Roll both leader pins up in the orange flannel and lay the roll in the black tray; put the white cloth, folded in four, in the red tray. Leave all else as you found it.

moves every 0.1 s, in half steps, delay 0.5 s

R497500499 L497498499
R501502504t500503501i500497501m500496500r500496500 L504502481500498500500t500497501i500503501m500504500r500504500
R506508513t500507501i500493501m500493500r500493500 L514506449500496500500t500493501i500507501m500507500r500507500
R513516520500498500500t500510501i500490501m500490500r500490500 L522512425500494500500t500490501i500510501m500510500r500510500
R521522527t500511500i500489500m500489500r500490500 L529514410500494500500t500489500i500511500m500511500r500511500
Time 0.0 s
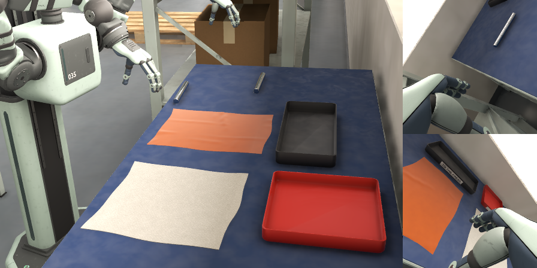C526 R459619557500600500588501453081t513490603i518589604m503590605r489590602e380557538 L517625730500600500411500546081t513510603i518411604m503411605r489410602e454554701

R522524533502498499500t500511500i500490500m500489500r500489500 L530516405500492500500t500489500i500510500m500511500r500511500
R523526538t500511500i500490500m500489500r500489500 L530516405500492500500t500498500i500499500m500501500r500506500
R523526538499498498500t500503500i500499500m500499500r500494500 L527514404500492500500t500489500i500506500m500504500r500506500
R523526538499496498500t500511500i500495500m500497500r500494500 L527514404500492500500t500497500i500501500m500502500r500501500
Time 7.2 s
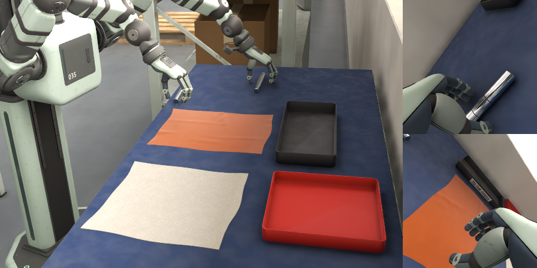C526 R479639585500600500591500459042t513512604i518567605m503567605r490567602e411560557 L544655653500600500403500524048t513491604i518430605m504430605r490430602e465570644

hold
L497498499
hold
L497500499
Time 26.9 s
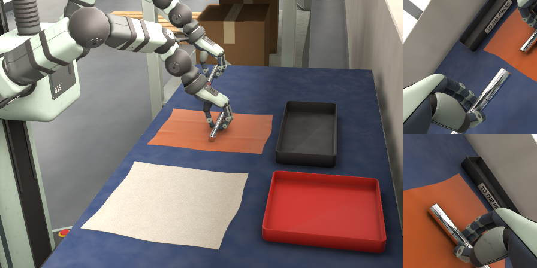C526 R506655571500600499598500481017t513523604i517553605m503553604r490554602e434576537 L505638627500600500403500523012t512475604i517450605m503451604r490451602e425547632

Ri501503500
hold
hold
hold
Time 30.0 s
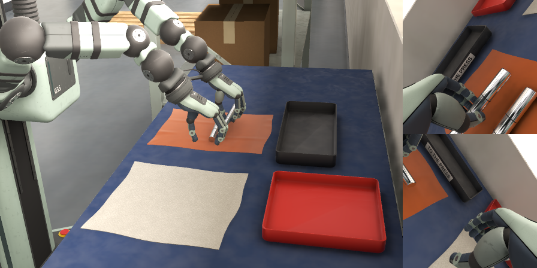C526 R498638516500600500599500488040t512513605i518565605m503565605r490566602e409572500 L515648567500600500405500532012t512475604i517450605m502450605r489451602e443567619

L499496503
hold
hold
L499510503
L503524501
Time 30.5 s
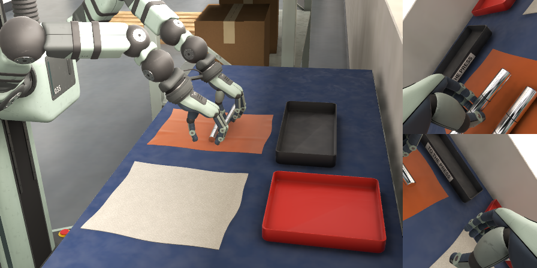C526 R498638517500600500599500488040t512513605i518565605m503565605r490566602e409572501 L515648567500600500405500532012t512475604i517450605m502450605r489451602e443567619

L504530499e522528497
L504526499e525526505
L502514503
hold
hold
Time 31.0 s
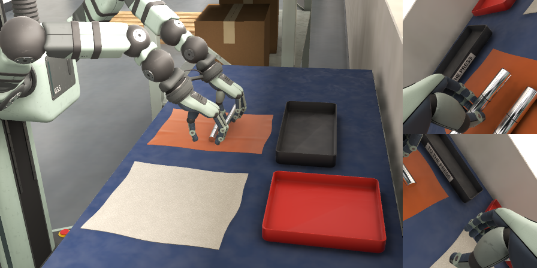C526 R498638517500600500599500488040t512513605i518565605m503565605r490566602e409572501 L515649567500600500405500532012t512475604i517450605m502450605r489451602e444567619

hold
hold
hold
L498498501t500489497i500506498m501503499r500501500
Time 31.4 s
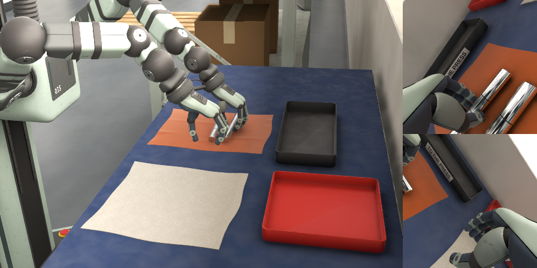C526 R498639517500600500599500488040t512513605i518565605m503565605r490566602e409572501 L516655567500600500405500532012t512475604i517450605m502450605r489451602e447571619

Lt500501500i500501500m500501500r500501500
Li500499500m500499500r500499500
hold
L498498504t500500499i500499500m500498500r500498500
Li500499500r500498500
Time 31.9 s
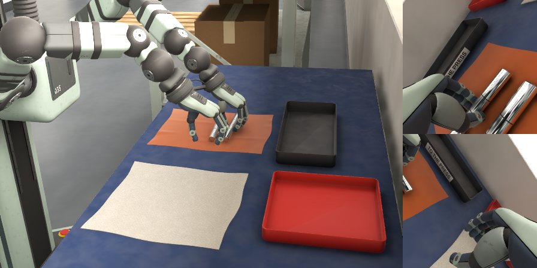C526 R498638517500600500599500488040t512513605i518565605m503565605r490566602e409572501 L516655567500600500405500532012t512475604i517450605m502450605r489451602e447571619

Lt500504500i500494500m500495500r500494500
Lt500505500i500493500m500493500r500492500
Lt500503500
Lt501500500m501497500
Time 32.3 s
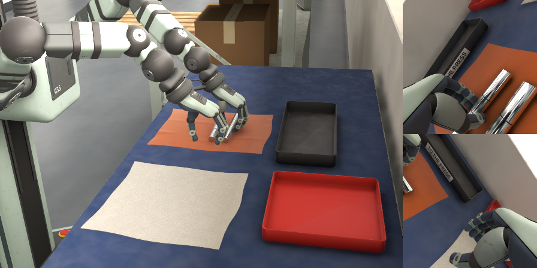C526 R498638517500600500599500488040t512513605i518565605m503565605r490566602e409572501 L516655567500600500405500532016t512478605i517448605m503449605r489450602e447571619

Lt500499500
Lt500499500
hold
hold
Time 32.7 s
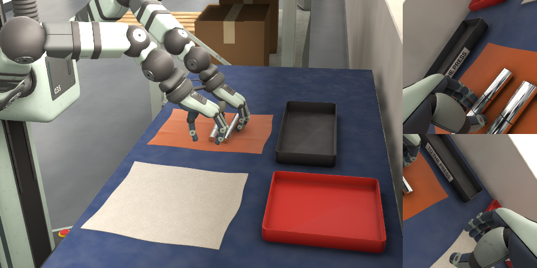C526 R498638517500600500599500488040t512513605i518565605m503565605r490566602e409572501 L516655567500600500405500532025t512481604i517443605m503443605r489443602e447571619

L498486501
L499464503
L510452515500502500500
L530456533500504500500
R516500520 L553466549500506500500
R546504551 L570472564500508500500
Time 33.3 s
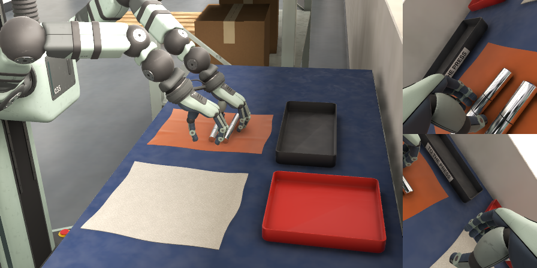C526 R498638517500600500599500488040t512513605i518565605m503565605r490566602e409572501 L516655567500600500405500532026t512481604i517441605m504442605r489441602e448571619

R574508578 L571478565500508500500
R590510594 L560482556499506498500
R587508593 L537488537
R575506582 L513492515500502500500
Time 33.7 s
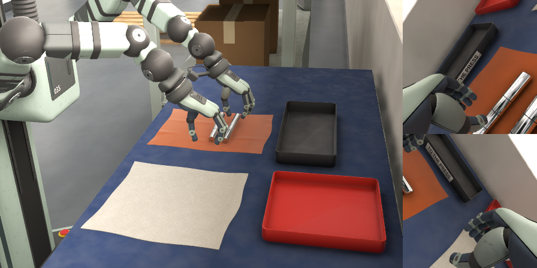C526 R499638518500600500599500488040t512513605i518565605m503565605r490566602e411572502 L523645573500600500406500534026t512481604i517441605m504442605r489441602e448568624

R550504556 L498496504
R520500525
hold
R496498498
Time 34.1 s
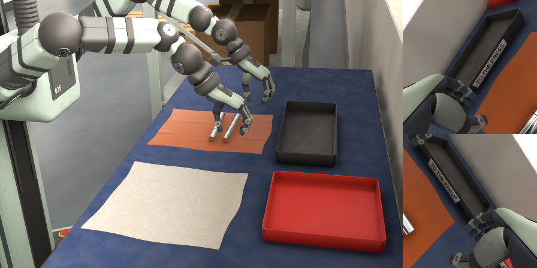C526 R518641536499600500599501488040t512513605i518565605m503565605r490566602e428575521 L536642584500600500408500539026t512481604i517441605m504442605r489441602e453571631

hold
hold
hold
R496500498 L496498498
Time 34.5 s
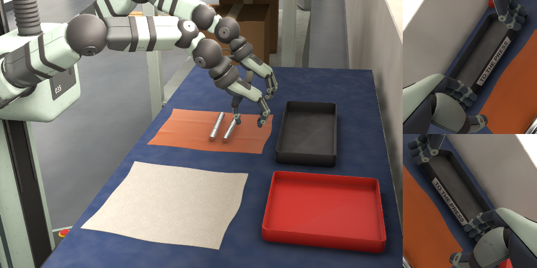C526 R525641544500600500599500488040t512513605i518565605m503565605r490566602e434579531 L536641585500600500408500539026t512481604i517441605m504442605r489441602e454571631

hold
L497498499
hold
R498498501 L498500501
hold
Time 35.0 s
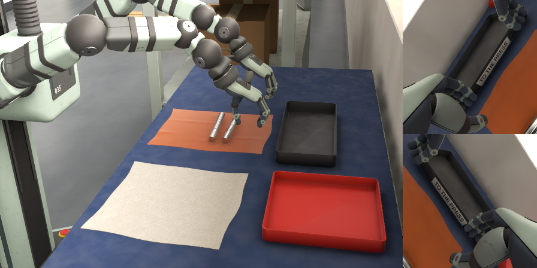C526 R525641543500600500599500488040t512513605i518565605m503565605r490566602e434579530 L536641585500600500408500539026t512481604i517441605m504442605r489441602e454571631

Lt500503501i500496501m500503498r500501500
Lt500512502i499486502m500514489r501509496
Lt500522501i497476500m501519475r502524479
Lt501525499i496477498m501516467r502523465
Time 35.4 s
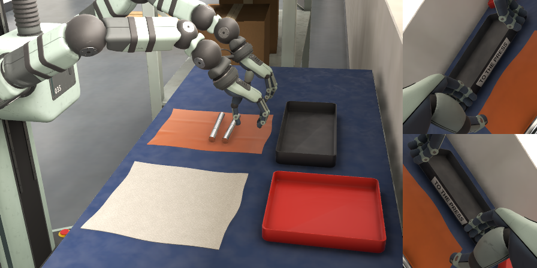C526 R525642543500600500599500488040t512513605i518565605m503565605r490566602e434579530 L536641584500600500408500539026t512481604i517441605m504442605r489441602e453571631

Lt500519497i496483496m501508471r502514462
Lm501503482r501503475
Li499497499r500501490
Lr500500495
hold
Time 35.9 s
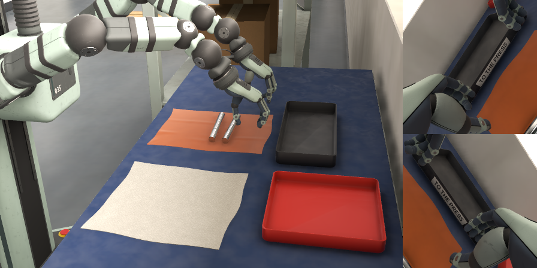C526 R525642543500600500599500488040t512513605i518565605m503565605r490566602e434579530 L536641584500600500408500539038t512492606i516428607m504455593r490452596e454571631

Rt500499500i499502500m500499500
Rt500494501i498508501m500489494r500495498
Rt500485501i497516501m501476480r500480488
Rt500480499i496519499m501476468r502468468
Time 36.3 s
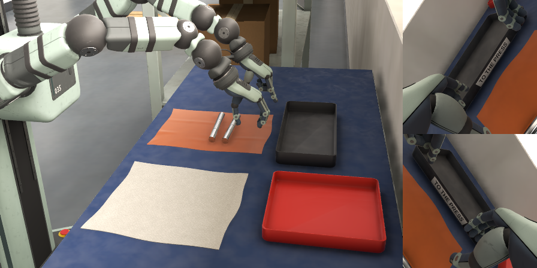C526 R525642543500600500599500488040t512513605i518565605m503565605r490566602e434579530 L536641584500600500408500539059t512510603i512413604m505464563r492467558e454571631

Rt501483498i497515498m501484466r502474462
Rt500490498m501494477r502488469
Rm501498493r500499483
Rm500499496
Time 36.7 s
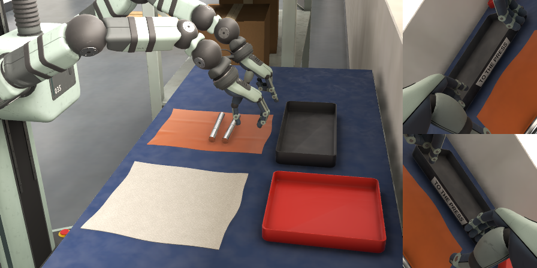C526 R525642543500600500599500488042t512510605i517570606m503558602r490563601e434579530 L536641584500600500408500539060t512510603i512411604m505464563r492466556e454571631

Ri499499500r500501496
R497512499t500503501i499496501m500500497 L500512500t500497501i500504501
R498532497t500507501i499493500 L502532496t500493501i500507501
R501544494501500502500t500510501i500492500 L506544494t500490501i500509501
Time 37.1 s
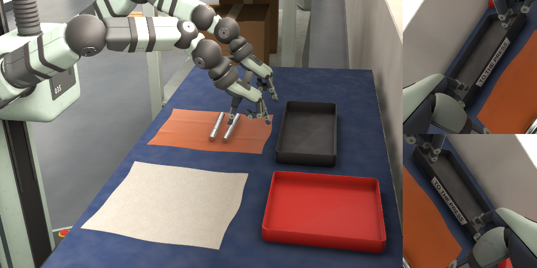C526 R525642543500600500599500488059t513491604i513587604m505537565r492533561e434579530 L536641584500600500408500539060t512510603i512411604m505464563r492466556e454571631

R506544494t500511500i500491499 L508546494t500489500i500510500
R508540497t500509500i500498500 L511540498500500500500t500490500i500506500
R509534499t500504500i500497500 L511532498t500496500i500506500
R506522498i500499500 L508520497500500500500t500498500i500502500
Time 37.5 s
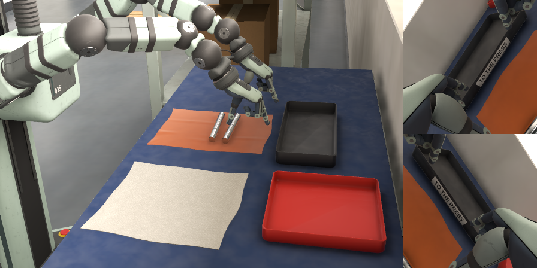C526 R525642543500600500599500488057t512490604i513584605m505537563r492534556e434579530 L536642584500600500408500539059t512510603i512412604m505464563r492466556e454572631

Rt500506500i500492500m500500499r500500499 L502508499t500494500i500507500m500500499r500500499
Rt500501500i500500499m500499500r500499500 Lt500499500i500501500r499500500
Rt500503500i500497500m500499500r500499500 Lt500497500i500504500r499500500
Rt500499500i500503500m500500501r500500501 Lt500501500i500498500r500500501
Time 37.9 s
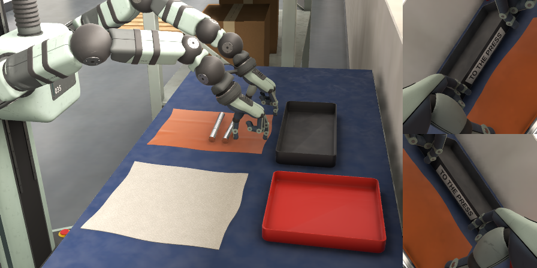C526 R526652542499600500599501488040t513503605i512574605m505537563r492534555e436584529 L538652583500600500408500539041t513497604i513424605m505464563r492466556e457578629

Ri500501500
R498500501m500501500 L498500501r501500500
R498504501 L498502501
R498506501 L497506502
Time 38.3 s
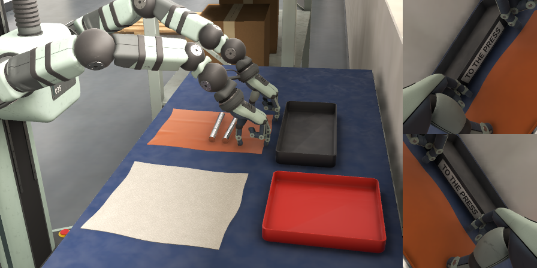C526 R528655542499600500599501488034t513507605i512570605m505537562r492534555e437586530 L540655583499600500408499539034t513493605i513429605m505464562r492466555e458581628

R496506501 L497508502
R496506501 L497508502
R497510499
L498510501
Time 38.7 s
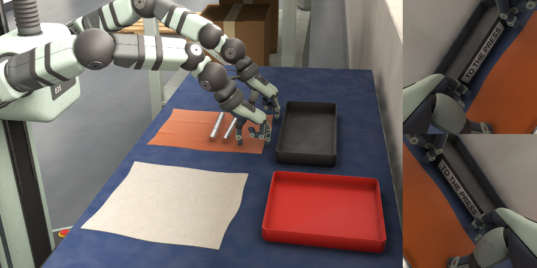C526 R528655542499600500599501488036t513506605i512572605m505537563r492534556e437587530 L540655583499600500408499539035t513494605i513428605m505464562r492466556e458581628

Lt500501500
Rt500499500
hold
hold
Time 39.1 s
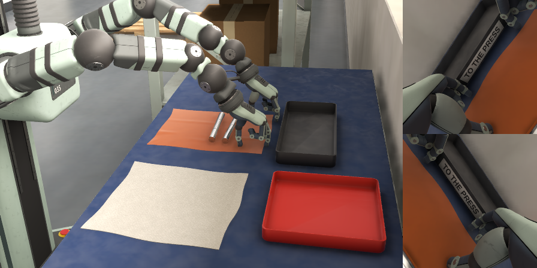C526 R527656542500600500599500488035t513507605i512572605m505537562r492534556e438587530 L540656583500600500408500539035t513494604i513427605m505464562r492466555e459582628

hold
R498512501t500499500
R498512501499500503500
hold
Ri500501501
Ri501501501 Li500500501
hold
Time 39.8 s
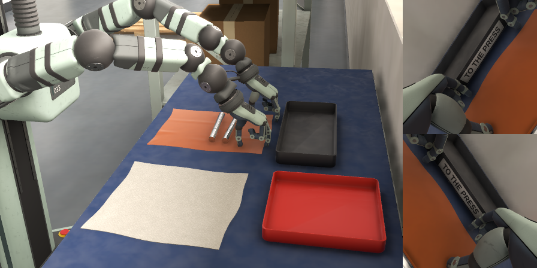C526 R528656542499600500599501488036t513506604i512572605m505537562r492534556e438588530 L540656583500600500408500539036t513494604i513428605m505464562r492466555e459582628

R496512501i501502500
Li500499500
Rt500501500i500499500 Lt500498500
Rt500505500i500496500 Lt500495500i500502499
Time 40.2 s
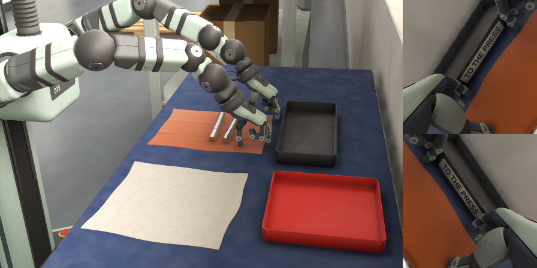C526 R528656542499600500599501488036t512506604i512572605m505537562r492534556e438588531 L540656583500600500408500539036t513494604i513428605m505464562r492466555e459583628

L494510502
R494512502 Lt500495500i500504500
R491512501i500495500 L494510502t500495500i500506500
R491512501t500505500i500495500 L492510503
R489512502 L491510504t500495500i500505500
R489512502t501505500i501500500 L491510504t501495500i501505500
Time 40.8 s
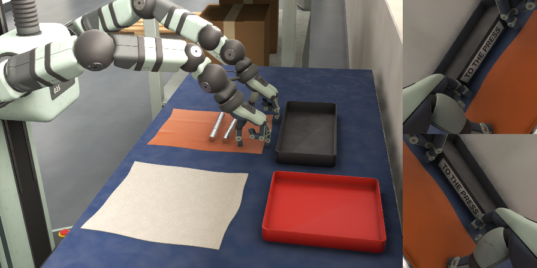C526 R528656542499600500599501487036t512506604i512572605m505537562r492534556e438588531 L540656583500600500408500539035t513494604i512428606m505464562r492466555e459582628

R489512502t501505500 L491510504i501505500
R488512503 L489512502t501496500
R489510502500500500500t501504500i501499500 L489510502t500496500i500505500
R489510502t501503500 L489510502t501496500
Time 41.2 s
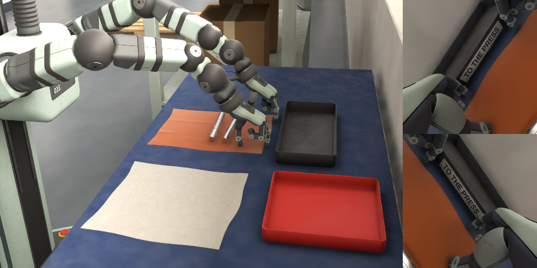C526 R527656542499600500599501488034t512508604i512573605m505537562r492534556e438587530 L539656583500600500408500539032t512491604i512429605m505464562r492466555e459581628

R491510504t501503500i500499500 L489512502t501496500
R491510504 L489510502
R491510504t501502500 L488510503
R491512504t501501501 L488512503t502498501i501505500
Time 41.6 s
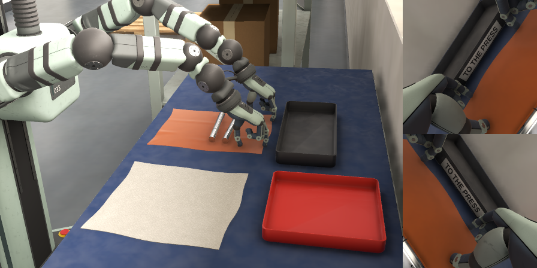C526 R526656542499600500599501487030t512514604i512575605m505537562r492534556e437586529 L538656583500600500408500539027t512487604i512431605m505464562r492466555e458580628

R488510503t501501501 L489512502t502498501i501501500
R488510503 L488512503t502498501
R491512504t502500501 L488512503t501498501
R491512504t502500501 L488512501t501498501
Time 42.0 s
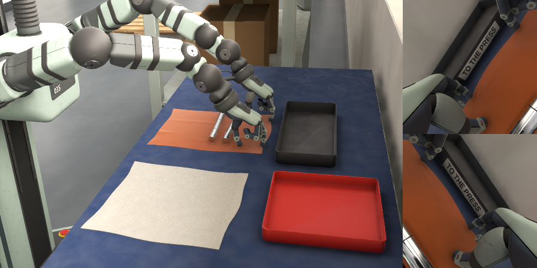C526 R524656542499600500599501487025t511518604i513575605m505537562r492534556e436585528 L537656584500600500408500539022t511483604i512431605m505464562r492466555e458579629

R491510504 L488510501t501499501i500501500
R491512504t502499501 L489510502t502499500
R489512505t502499501 L489512502t502498500
R489510505 L489510502t502499501i500501500
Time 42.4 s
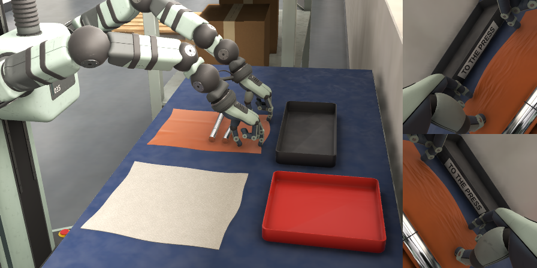C526 R523656543499600500599501487020t511524603i512575605m505537562r492534556e436584527 L535656584500600500408500539017t511477604i512431605m505464562r492466555e457578629

R491510504 Li500501500
Rt502497502 L493510500t502500501i500501500
Rt502497502 Lt502499501
Rt502498502 Lt502499501
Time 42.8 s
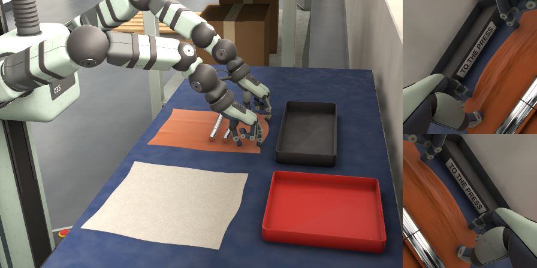C526 R522656543500600500599500487016t511527603i512575605m505537562r492534556e435584526 L534656584500600500408500539012t511472604i513430605m505464562r492466555e457576630

Rt502499501 Lt502498501
Rt502499501 Lt502498500
R497510502t502500501 L496510501t502496500
R497508502 L497508499
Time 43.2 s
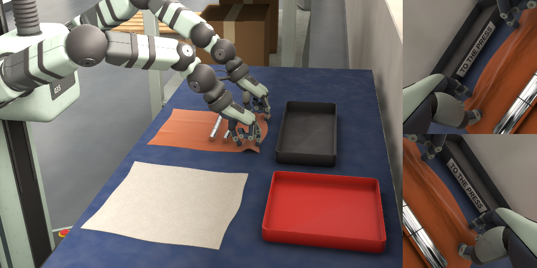C526 R521656543500600500599500487014t511531603i512576605m505537562r492534556e435583526 L533656585500600500408500539010t511469604i512429605m505464562r492466555e456576630

Rt502500501 L497506499
R499506503t502501501 L499504498t502495500
hold
Rt502502500 Lt502494499
Rt502504500 Lt503490496i501509500r500500499
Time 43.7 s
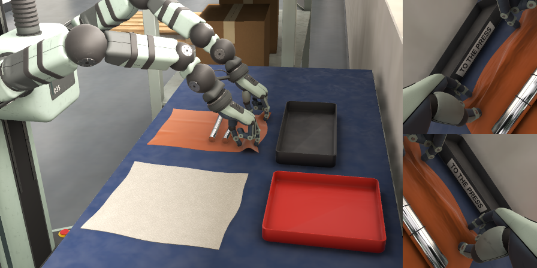C526 R521656543499600500599501487010t511533603i512574605m505537562r492534556e435583526 L533656585500600500408500539007t510466604i512429605m505464562r492466555e456576630

Lt504479492i502521497m500500498r500500498
Rt502504500 Lt505473487i503528494m500500497r500500497
Rt502506500 Lt503479490
R497506502t502507499 Lt503482491i502519494m500500497r500500498
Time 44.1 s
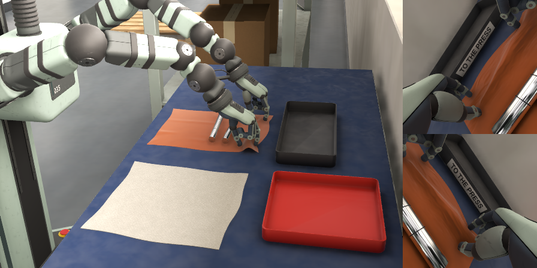C526 R521656543499600500599501487010t510533604i513574605m505537562r492534556e435583526 L533655585500600500408500539006t510465605i512429605m505464562r492466555e456576630

Rt503511496i500490500m500500499r500500499 Lr500500498
Rt505522492i502478498m500500497r500500497 Li502521493m500500497r500500498
R500504500t505528487i503471495 Lr500500498
Ri503475494m500500497 Lm500500497r500500498
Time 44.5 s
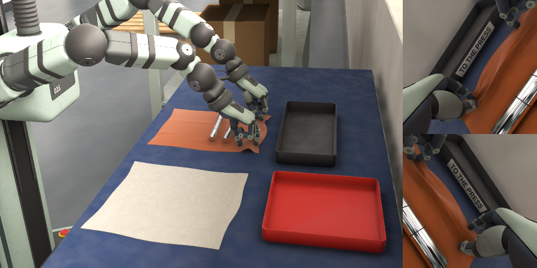C526 R521656543499600500599501487009t510534605i513574605m505537562r492534556e434583526 L533656584500600500408500539000t513453601i513441604m505463561r492466554e456576630

Ri502479494m500500497r500500498 L498502504t504482490r500500498
R494500502r500500498 L496498505r500499498
R486482505r500500498 L487482506m500500498
R477462506t503517491m500500497r500500498 L477460508
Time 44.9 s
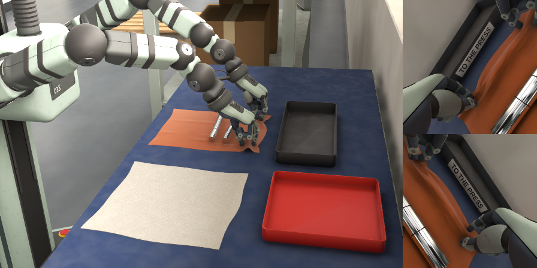C526 R521656543499600500599501488000t513548601i513562605m505537561r492534554e435583526 L533656584500600500408500539000t512452602i512441605m505461559r492466551e456576630

R464450507i503479493r500500498 L463450510m500500498r499499499
R452454511r500500498 L453452513
R446466513m500500498r500501498 L446464517
R442478515 L442478518r500499499
